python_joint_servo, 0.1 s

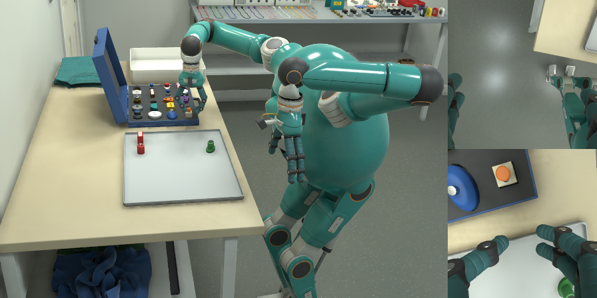R joints 90 81 -55 128 -81 93 90, 393 -234 87, -1 0 -100, -93 36 1, 30, tips 0 -24 146, 12 23 147, -12 23 147. L joints 73 128 -39 120 -57 90 -67, 325 425 212, 1 0 -100, 0 -100 0, 126, tips 0 75 145, 12 -74 147, -12 -74 147. Torso joints 420. Base. Camera 825 1433 827, -28 -84 -46, -95 30 4
right.servo_j([1.562, 1.420, -0.957, 2.231, -1.414, 1.632, 1.565])
right.gripper.move(0.030)
right.move_thumb(0.000, -0.024, 0.146)
right.move_index(0.012, 0.023, 0.147)
right.move_middle(-0.012, 0.023, 0.147)
left.servo_j([1.272, 2.240, -0.674, 2.091, -0.988, 1.572, -1.171])
left.gripper.move(0.126)
left.move_thumb(0.000, 0.075, 0.145)
left.move_index(0.012, -0.074, 0.147)
left.move_middle(-0.012, -0.074, 0.147)
torso.move(0.420)
base.move(0.000, 0.000, 0.000)

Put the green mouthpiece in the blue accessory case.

right.servo_j([1.649, 1.218, -0.996, 2.230, -1.437, 1.673, 1.822])
left.servo_j([1.275, 2.243, -0.675, 2.090, -0.985, 1.571, -1.173])
